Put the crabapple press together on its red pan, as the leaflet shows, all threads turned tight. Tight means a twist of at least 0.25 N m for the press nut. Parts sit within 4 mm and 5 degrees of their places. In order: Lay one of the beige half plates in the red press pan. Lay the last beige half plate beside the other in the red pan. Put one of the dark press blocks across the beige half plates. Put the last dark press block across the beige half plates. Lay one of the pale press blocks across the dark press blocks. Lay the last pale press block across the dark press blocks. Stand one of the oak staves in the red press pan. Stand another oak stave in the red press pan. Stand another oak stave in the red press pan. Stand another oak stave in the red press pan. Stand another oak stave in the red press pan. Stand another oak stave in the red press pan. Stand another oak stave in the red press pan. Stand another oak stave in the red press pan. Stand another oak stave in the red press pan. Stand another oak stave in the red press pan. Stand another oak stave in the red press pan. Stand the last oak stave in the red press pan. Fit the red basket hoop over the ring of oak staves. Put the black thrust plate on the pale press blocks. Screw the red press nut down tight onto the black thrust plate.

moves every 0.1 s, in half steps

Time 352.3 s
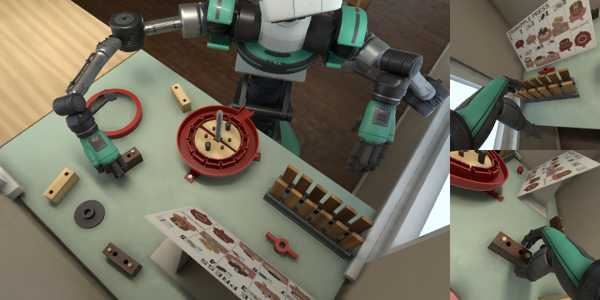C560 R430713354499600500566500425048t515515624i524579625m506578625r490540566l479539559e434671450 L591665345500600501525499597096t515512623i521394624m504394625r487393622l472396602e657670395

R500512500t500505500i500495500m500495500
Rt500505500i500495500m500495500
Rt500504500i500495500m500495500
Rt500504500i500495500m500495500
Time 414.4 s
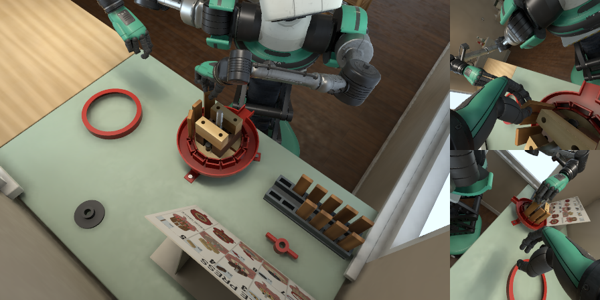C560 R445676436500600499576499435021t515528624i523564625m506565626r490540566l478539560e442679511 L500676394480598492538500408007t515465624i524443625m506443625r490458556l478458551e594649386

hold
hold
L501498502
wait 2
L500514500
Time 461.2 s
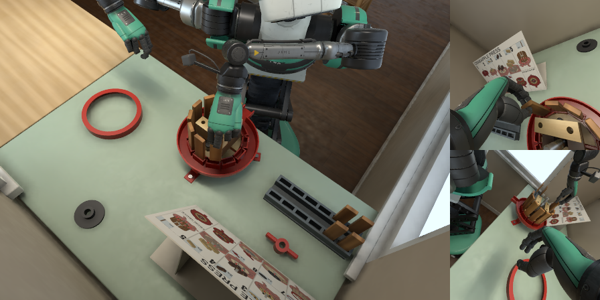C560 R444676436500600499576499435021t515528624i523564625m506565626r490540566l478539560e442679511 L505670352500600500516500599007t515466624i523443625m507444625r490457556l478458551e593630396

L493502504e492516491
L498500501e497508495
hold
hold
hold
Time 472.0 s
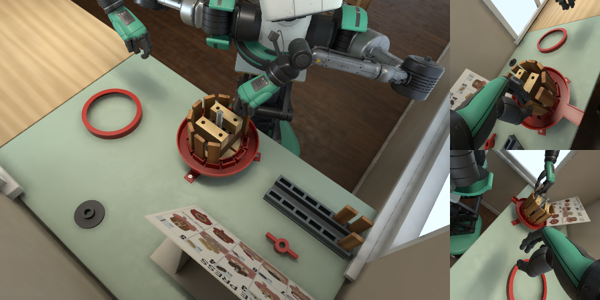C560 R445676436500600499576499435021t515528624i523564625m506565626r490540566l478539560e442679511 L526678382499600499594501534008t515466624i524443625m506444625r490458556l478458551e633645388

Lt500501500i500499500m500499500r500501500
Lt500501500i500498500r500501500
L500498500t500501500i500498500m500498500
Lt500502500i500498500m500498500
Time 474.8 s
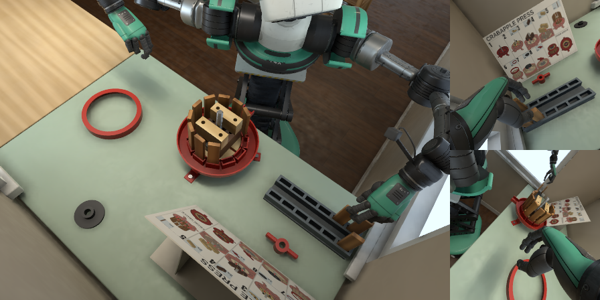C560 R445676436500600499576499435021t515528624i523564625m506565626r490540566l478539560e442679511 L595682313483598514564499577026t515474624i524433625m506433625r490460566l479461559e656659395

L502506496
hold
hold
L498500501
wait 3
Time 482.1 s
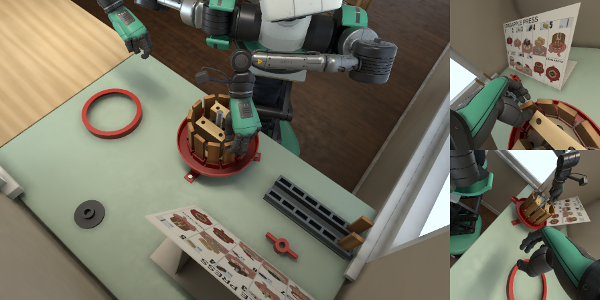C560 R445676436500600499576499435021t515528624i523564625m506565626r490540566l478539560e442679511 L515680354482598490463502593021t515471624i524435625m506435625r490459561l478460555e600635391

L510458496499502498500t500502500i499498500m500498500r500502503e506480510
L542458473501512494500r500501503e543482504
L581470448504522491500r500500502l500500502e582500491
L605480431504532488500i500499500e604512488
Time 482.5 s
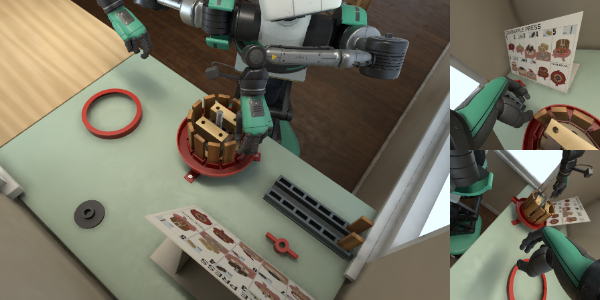C560 R444676436501600499576499435021t515528624i523564625m506565626r490540566l478539560e442679511 L524672348485599492471503596025t515473624i523434625m506433625r490461564l479461558e608633391

L609484426505538485500r500499501e601514495
L607486427504542483500r500499501e594520499
L604490429503544482500e585524503
L603498427500546481500e574526505
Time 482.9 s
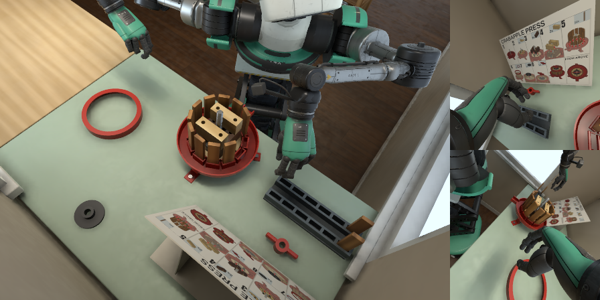C560 R445676436501600499576499435021t515528624i523564625m506565626r490540566l478539560e442679511 L548670333495600499502501600025t515473624i523433625m506433625r490460566l479461559e629637391

L603504423497548481500
L601510421497548481500
L600516419495548482500
L596520420494544483500e532530501
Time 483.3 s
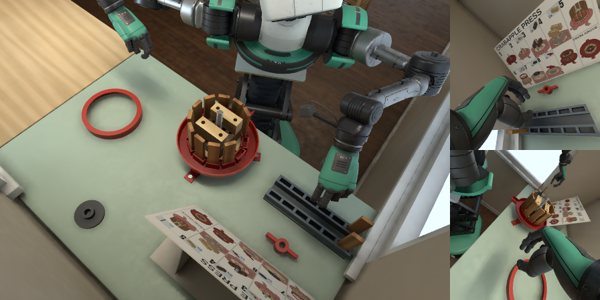C560 R445676436501600499576499435021t515528624i523564625m506565626r490540566l478539560e442679511 L571672316508600497537500593025t515473624i523433625m506433625r490460566l479461559e641644391

L596524420492540484500e524528501
L593526422491536487500e517528496
L585526429494530490500
L558526453494518494500
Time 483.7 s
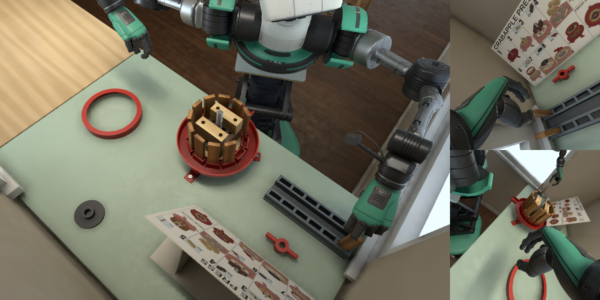C560 R445676436500600499576499435021t515528624i523564625m506565626r490540566l478539560e442679511 L592677299516598489560499580025t515473624i523433625m506433625r490460566l479461559e644650390

L528526477496508498500
L511516491
L504508495
hold
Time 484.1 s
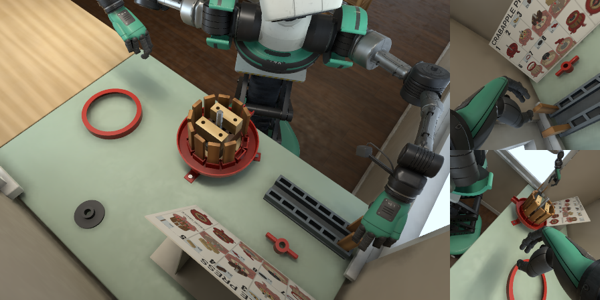C560 R445676436500600499576499435021t515528624i523564625m506565626r490540566l478539560e442679511 L596682295517598487563500578025t515473624i523433625m506433625r490460566l479461559e644653390

hold
hold
L502516503500502500500
L505534504502504499500
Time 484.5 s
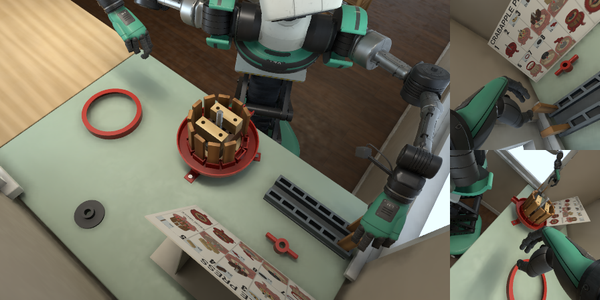C560 R445676436501600499576499435021t515528624i523564625m506565626r490540566l478539560e442679511 L596684296517598487563500577025t515473624i523433625m506433625r490460566l479461559e645653390

L504542502
L501536502
L501528502
L500520500t500498500i500503500m500503500
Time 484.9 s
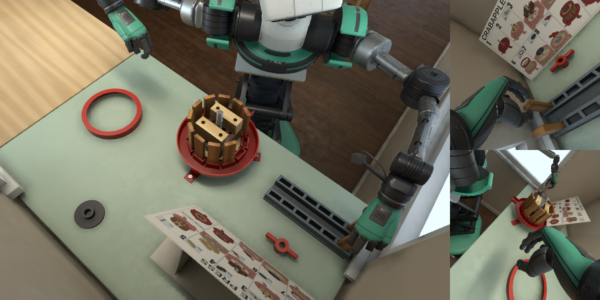C560 R445676436500600499576499435021t515528624i523564625m506565626r490540566l478539560e442679511 L597692296517598487564499577025t515473624i523433625m506433625r490460566l479461559e647657390

L500510500t500496500i500505500m500505500
Li500505500m500505500
Lt500497500i500505500m500505500
Lt500497500i500505500m500505500
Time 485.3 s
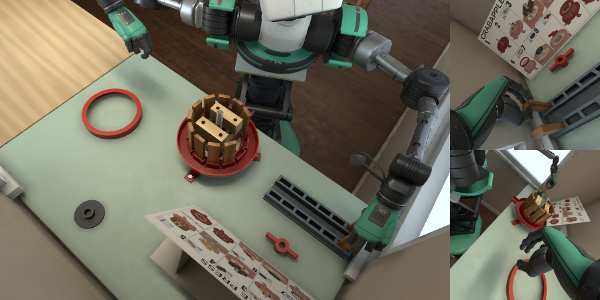C560 R445676436500600499576499435021t515528624i523564625m506565626r490540566l478539560e442679511 L597692296517598487564499577014t515469624i524439626m506440626r490460566l479461559e647657390

Lt500497500i500505500m500505500
Lt500497501i500505500m500506500
Lt500501501i500506500m500506500
Lt501496499i500502499m500502499
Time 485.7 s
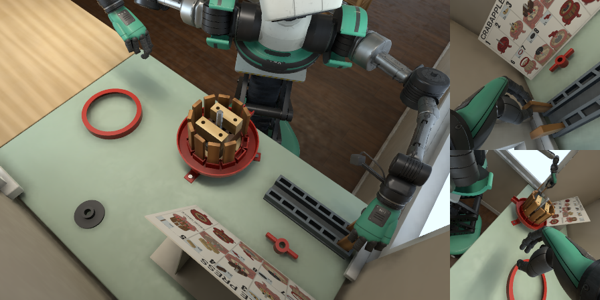C560 R445676436500600499576499435021t515528624i523564625m506565626r490540566l478539560e442679511 L596692296517598487564499577010t515469625i524445626m506445626r490460566l479461559e647657390

Lt501488496i499503498m500502497r500500498l500499498
Lt502481493i499504497m500504496r500500497l501500497
Lt501484494i498506497m500506496r500500497l501500497
L500496500t501485495i498509497m499508497r500500497l501499497
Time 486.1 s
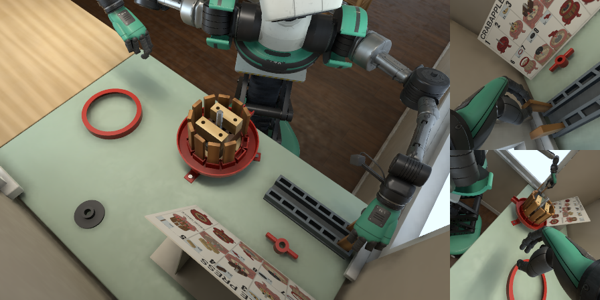C560 R445676436500600499576499435021t515528624i523564625m506565626r490540566l478539560e442679511 L596693296517598487564499577007t515465624i523443625m507443625r490460563l479461556e647657390

L500480500r500500497l501500498
L498462504r500500497l500500498e493478500
L483444522500504500500r500500497l500500498
L466434543500510500500
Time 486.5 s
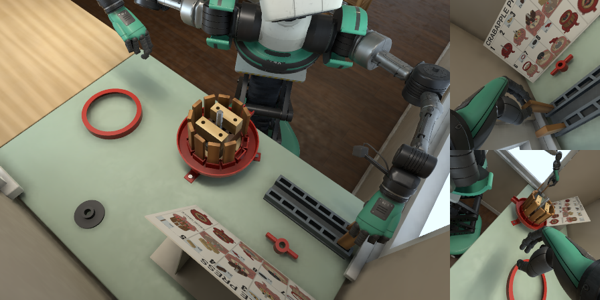C560 R445676436500600499576499435021t515528624i523564625m506565626r490540566l478539560e442679511 L595685297517598487565499576007t515466624i523444625m506444625r491460560l479461554e647654391

L445444566500520500500r500499498l500499498
L431462582500528500500
L427474590500534500500e513488509
L425474591502538499500r499499499l500499499e505488508
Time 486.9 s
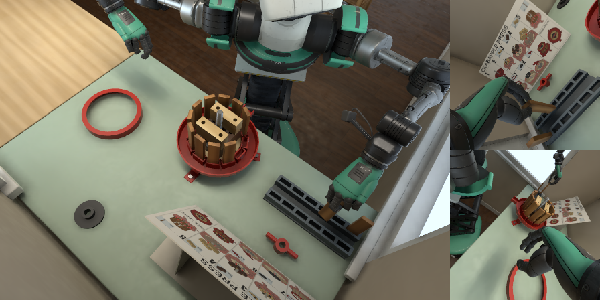C560 R445676436500600499576499435021t515528624i523564625m506565626r490540566l478539560e442679511 L579675316513598483580499559007t515466624i523444625m506444625r491459558l479460552e649651393

L423472592502540499500e500492504
L422476593502542499500e493490500
L423478592503544501500r500499499
L423478592501546502500
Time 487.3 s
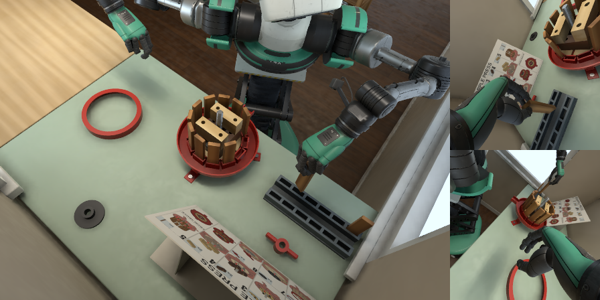C560 R445676436500600499576499435021t515528624i523564625m506565626r490540566l478539560e442679511 L562670335508598480595499532007t515466624i523444625m506444625r490458557l478459551e648649393

L423486592501544502500
L423490592502542499500
L422498593502540499500e465490487
L422504590503538501500e465494487
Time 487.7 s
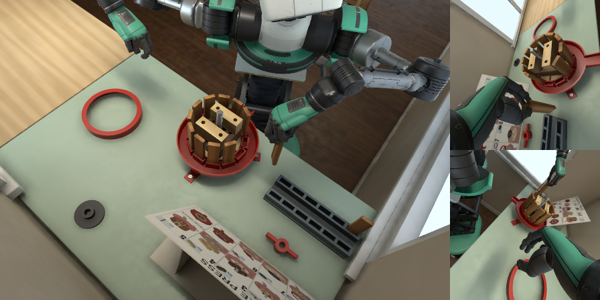C560 R445676436500600499576499435021t515528624i523564625m506565626r490540566l478539560e442679511 L546668353503598479600498504007t515466624i523444625m506444625r490458556l478459551e642648391

L427510587501532502500e463496486
L435516577501526502500e466496488
L453512556501516502500e476498492
L472506534
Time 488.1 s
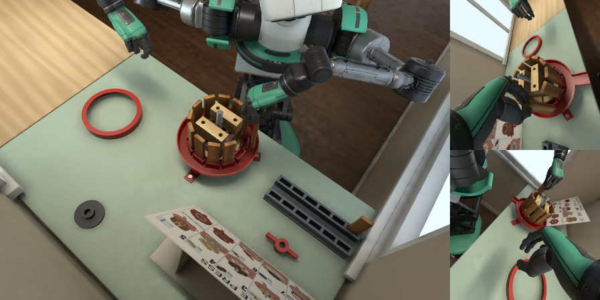C560 R445676436500600499576499435021t515528624i523564625m506565626r490540566l478539560e442679511 L532671369498598479599499485007t515466624i523444625m506444625r490458556l478459551e635646388

L487506518502502499500
L494502506500502500500
hold
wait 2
L500498500
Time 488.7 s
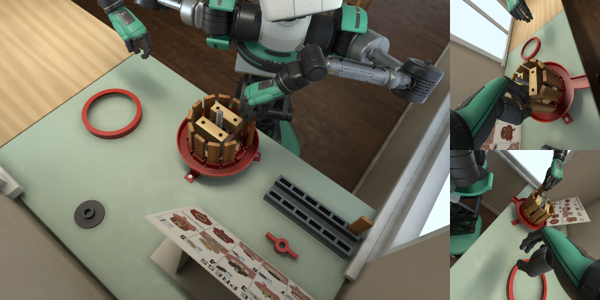C560 R445676436500600499576499435021t515528624i523564625m506565626r490540566l478539560e442679511 L530672371498598480599499484007t515466624i523444625m506444625r490458556l478459551e634647388

hold
hold
L491504501502502503500
L483508499503502508500
L487512499
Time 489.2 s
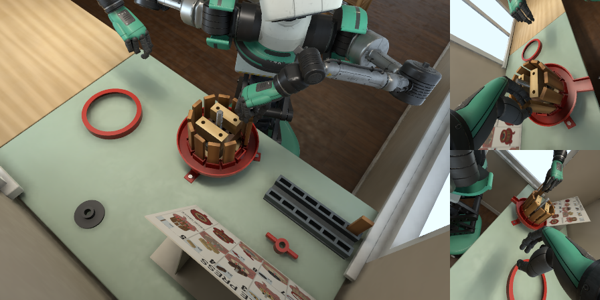C560 R445676436500600499576499435021t515528624i523564625m506565626r490540566l478539560e442679511 L528673371494598481598502483007t515466624i523444625m506444625r490458556l478459551e633648387

L496512500
L500516500
L500518500
hold
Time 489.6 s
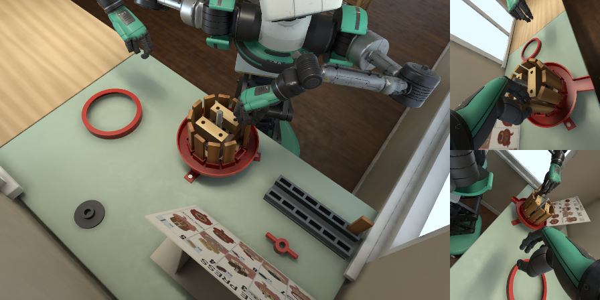C560 R445676436500600499576499435021t515528624i523564625m506565626r490540566l478539560e442679511 L528676371494598481598503483007t515466624i523444625m506444625r490458556l478459551e633650387

hold
hold
L501500502
hold
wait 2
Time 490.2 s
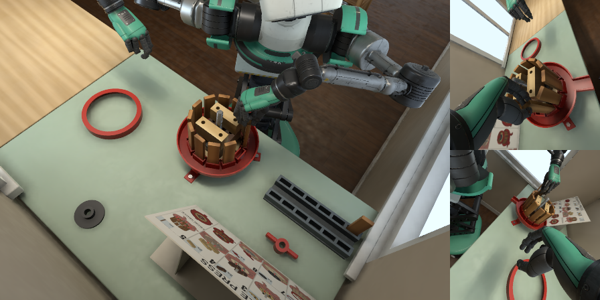C560 R445676436500600499576499435021t515528624i523564625m506565626r490540566l478539560e442679511 L528677371494598481598503483007t515466624i523444625m506444625r490458556l478459551e633650387

L500510500
L500520500t501488496i499506498m500506497
L500516500t500496499i500502499m500502499
Lt500501500i500499500m500499500
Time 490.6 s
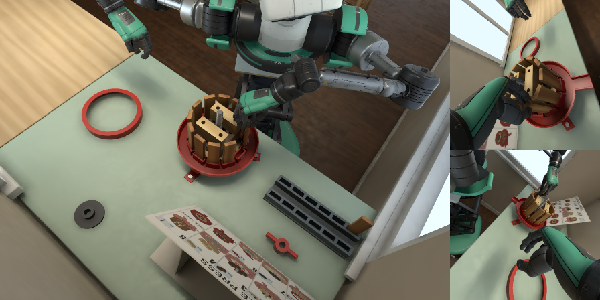C560 R445676436500600499576499435021t515528624i523564625m506565626r490540566l478539560e442679511 L528680371494598481598502483008t515466624i524443625m506444625r490458556l478459551e634651386

Lt500501500i500499500m500499500
Lt500502500i500498500m500498500
Lt500502500i500498500m500498500
Lt500505500i500493500m500493500r500501501l500501501
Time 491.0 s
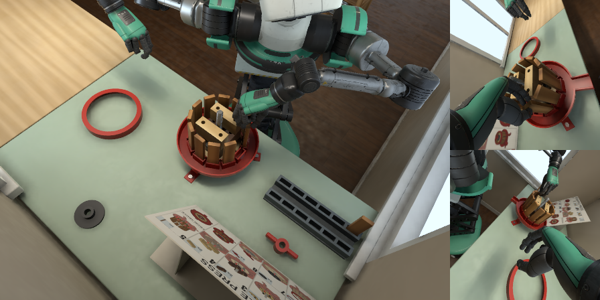C560 R445676436500600499576499435021t515528624i523564625m506565626r490540566l478539560e442679511 L528680371494598481598503483013t515469624i524441625m506441626r490458556l478459551e634651386

Lt500503500r500503503l501502503
Lt500501500r500501506l500502505
Lr500501504
L500496500i500498500r500501503l500500502
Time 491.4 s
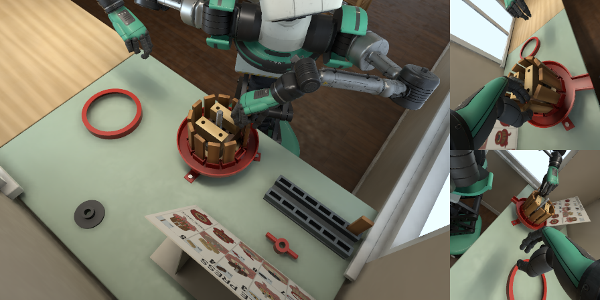C560 R445676436500600499576499435021t515528624i523564625m506565626r490540566l478539560e442679511 L528680371494598481598503483021t515472624i523436625m506435626r490460562l478461556e634651386

L500480500i500498500r500500502l501500502
L507462496t500502500i500497500m501498499r500500502e499480506
L539462468500490500500r500500502
L573474437500478500500i500499500m500498500r500500502l500500502
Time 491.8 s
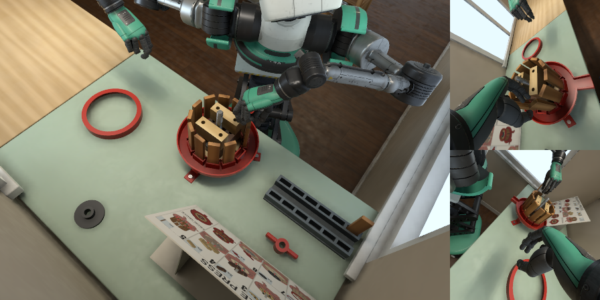C560 R445676436501600499576499435021t515528624i523564625m506565626r490540566l478539560e442679511 L529674370494598481599503484024t515472624i524434625m506434625r490460564l479461557e636649388

L593484419500468500500
L597490414499462498500r500499501e559502526
L597496414499456498500e554500529
L597502417501454497500r500500501e545500526
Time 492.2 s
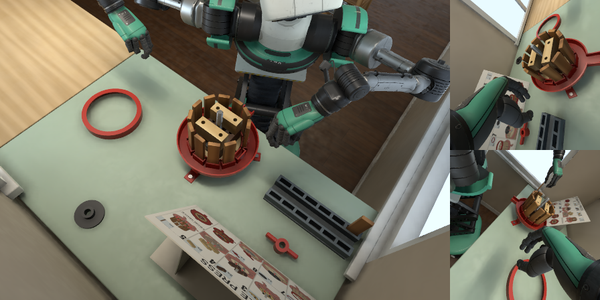C560 R445676436500600499576499435021t515528624i523564625m506565626r490540566l478539560e442679511 L552671350500598480599502513026t514473624i524433625m506433625r490460566l479461559e648650393

L595510415501452497500e538504523
L594512414499452498500
L595516415499452498500
L595516415499454498500
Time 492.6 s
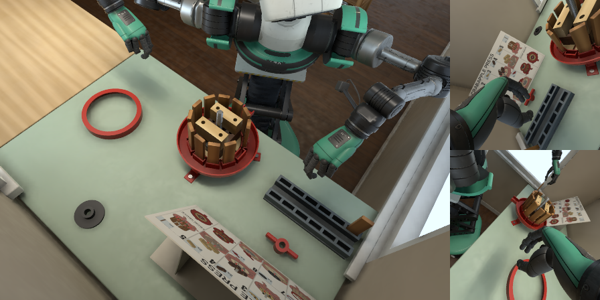C560 R445676436500600499576499435021t515528624i523564625m506565626r490540566l478539560e442679511 L574674332509598482588501548026t514473624i524433625m506433625r490460566l479461559e656652397

L595518415499456498500e513506509
L594518414501458497500e506502506
L592516418499464498500e502502499
L583516426499472498500e497506495
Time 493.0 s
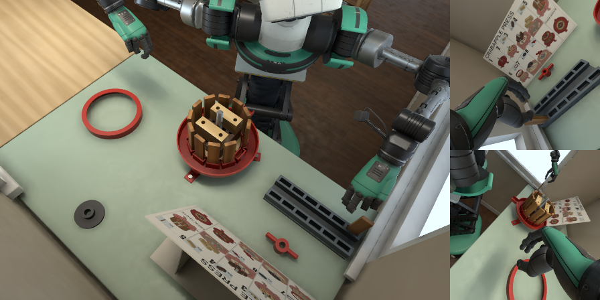C560 R445676436500600499576499435021t515528624i523564625m506565626r490540566l478539560e442679511 L595679314515598486569500572026t514473624i524433625m506433625r490460566l479461559e657653398

L558520449499484498500e497508495
L528524473499494498500
L510516489
L502508496
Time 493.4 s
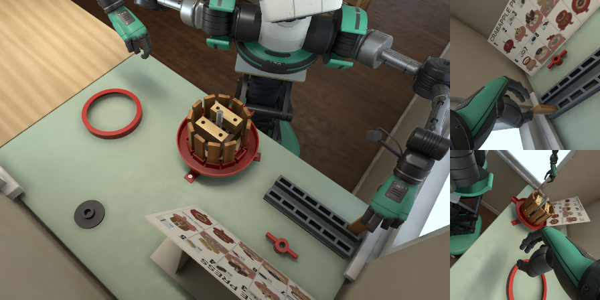C560 R445676436500600499576499435021t515528624i523564625m506565626r490540566l478539560e442679511 L604683306516598488563499577026t514473624i524433625m506433625r490460566l479461559e657655397

L500502500500500500500
hold
L498498501
hold
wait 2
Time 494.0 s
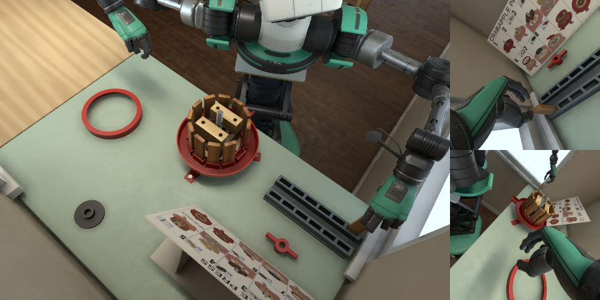C560 R445676436500600499576499435021t515528624i523564625m506565626r490540566l478539560e442679511 L604683306516598488563499577026t514473624i524433625m506433625r490460566l479461559e657655397

L504522502
L508544505501500502500
L507546503
L503532501t501497500i500502500m500503500
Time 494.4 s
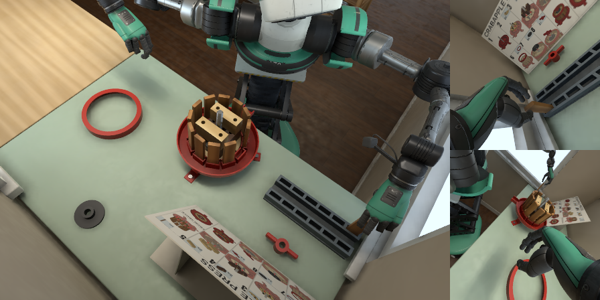C560 R445676436500600499576499435021t515528624i523564625m506565626r490540566l478539560e442679511 L605690307516598488563499577026t514473624i524433625m506433625r490460566l479461559e659658398

L501516502t501495500i500505500m500505500
L499504503m500505500
Lt500496500i500505500m500505500
L500500500t500496500i500505500m500505500
